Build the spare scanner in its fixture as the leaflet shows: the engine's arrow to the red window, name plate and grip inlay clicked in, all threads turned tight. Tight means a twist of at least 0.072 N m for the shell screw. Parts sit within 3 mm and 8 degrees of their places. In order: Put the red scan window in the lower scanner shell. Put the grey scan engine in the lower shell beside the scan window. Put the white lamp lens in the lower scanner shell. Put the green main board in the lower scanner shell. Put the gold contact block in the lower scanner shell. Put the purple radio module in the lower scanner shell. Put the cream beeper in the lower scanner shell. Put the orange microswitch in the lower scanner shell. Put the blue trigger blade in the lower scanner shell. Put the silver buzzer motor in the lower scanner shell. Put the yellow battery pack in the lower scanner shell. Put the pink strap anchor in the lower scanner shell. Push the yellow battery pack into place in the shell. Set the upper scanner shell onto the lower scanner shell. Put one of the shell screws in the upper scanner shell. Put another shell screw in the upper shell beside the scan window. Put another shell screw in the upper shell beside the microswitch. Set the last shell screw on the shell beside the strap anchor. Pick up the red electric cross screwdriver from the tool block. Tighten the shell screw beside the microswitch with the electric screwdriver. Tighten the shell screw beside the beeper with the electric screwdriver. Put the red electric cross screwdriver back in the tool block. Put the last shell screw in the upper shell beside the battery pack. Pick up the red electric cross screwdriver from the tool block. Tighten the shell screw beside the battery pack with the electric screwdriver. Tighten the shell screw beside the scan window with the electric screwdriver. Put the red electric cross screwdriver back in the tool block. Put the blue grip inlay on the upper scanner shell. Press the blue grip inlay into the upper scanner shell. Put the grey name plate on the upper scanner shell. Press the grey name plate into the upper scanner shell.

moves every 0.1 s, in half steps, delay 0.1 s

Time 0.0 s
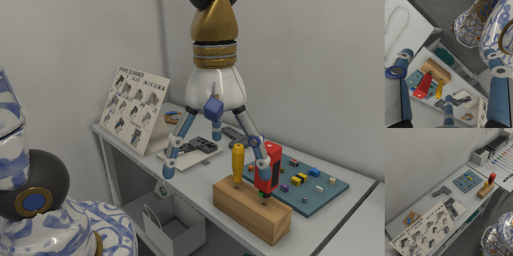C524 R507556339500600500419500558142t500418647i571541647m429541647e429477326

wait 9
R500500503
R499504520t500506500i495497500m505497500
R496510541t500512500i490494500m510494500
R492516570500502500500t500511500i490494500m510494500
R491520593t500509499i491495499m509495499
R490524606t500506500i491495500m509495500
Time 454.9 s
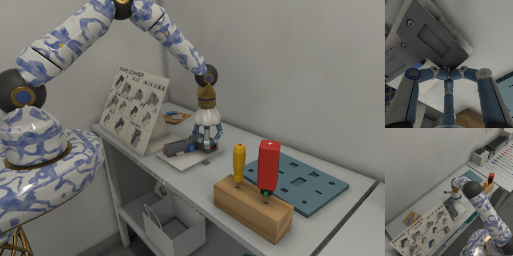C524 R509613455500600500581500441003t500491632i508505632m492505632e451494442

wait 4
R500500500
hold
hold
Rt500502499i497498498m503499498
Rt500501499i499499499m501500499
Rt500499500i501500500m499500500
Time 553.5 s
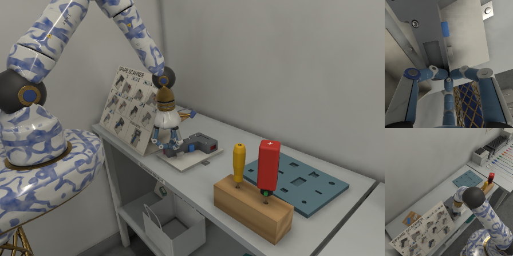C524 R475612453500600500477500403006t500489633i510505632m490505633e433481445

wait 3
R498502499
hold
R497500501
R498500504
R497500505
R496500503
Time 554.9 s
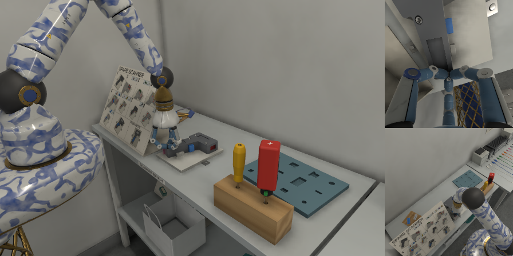C524 R473613455500600500477500403007t500489633i510506632m490505633e432481446

hold
hold
hold
hold
hold
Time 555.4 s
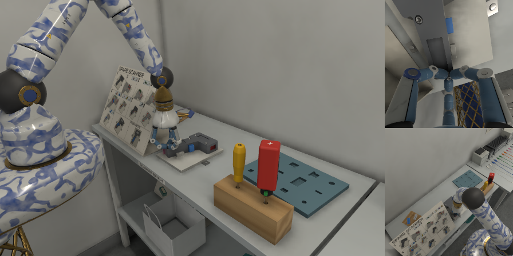C524 R473613455500600500477500403007t500489633i510506632m490505633e432481446

hold
hold
hold
Rt500497499i503502500m498502499
Rt500493500i507504500m494504500
Ri506503500
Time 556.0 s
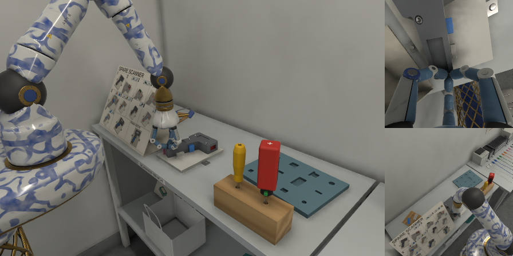C524 R473613455500600500477500403012t500486632i512507632m488507632e432481446

Rt500496500
hold
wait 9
Rt500497500i503502500m497501499
Rt500491500i507505500m493504499
Rt500486501i512507501m488507501
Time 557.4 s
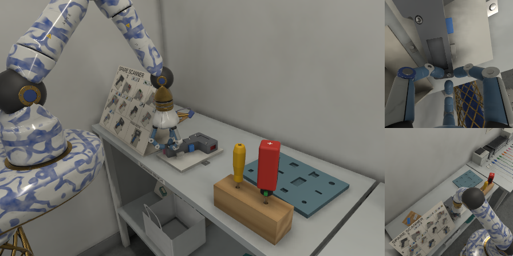C524 R473613455500600500477500403026t500479633i518510633m482510632e432481446

Rt500486505i515509507m485509507
Rt500484512i514508512m486508512
Ri511506511m489506511
hold
hold
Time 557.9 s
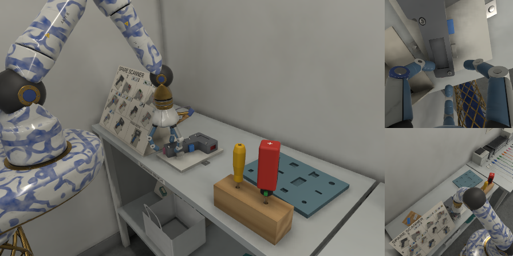C524 R474611455501600501477501403066t500461641i536521644m464521644e432480445

Rt500499503
Rt500501501
Rt500501501
Rt500500501
hold
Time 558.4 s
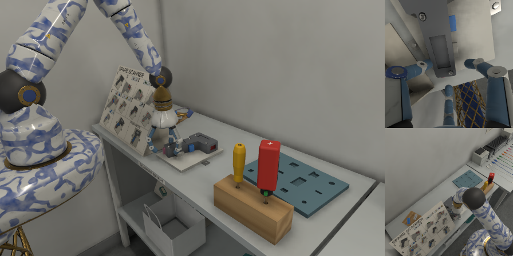C524 R472612455500600501478501402071t500456645i537521645m463521645e432480445

hold
R506496496
R506482496
R511464492
R525448472500506500500
R536438451
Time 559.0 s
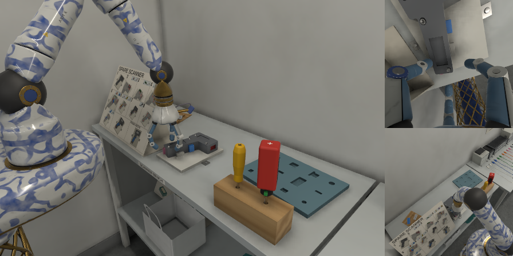C524 R475605452500600500476500403070t500456646i537521645m463521645e429477442

R543440436500504500500
R547446432498504499500
R549450428498504499500
R549450428500504500500
R552448427500504500500
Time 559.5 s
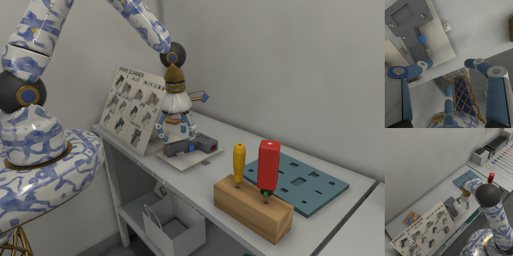C524 R488590434501600501473501404070t500456646i537521645m463521645e429471431

R550450427497504501500
R548450430497504501500
R549448428500504500500
R549450428500504500500
R549450428498504499500
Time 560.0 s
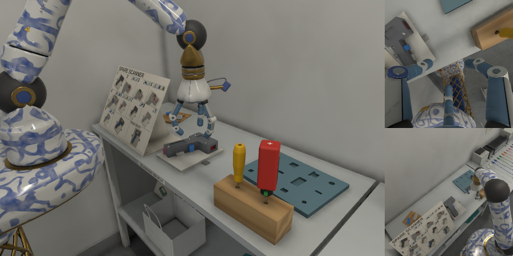C524 R501576413500600500469500405070t500456646i537521645m463521645e433470423

R550450431498504499500
R549450428500504500500
R549450428500504500500
R550452427500504500500
R552460427
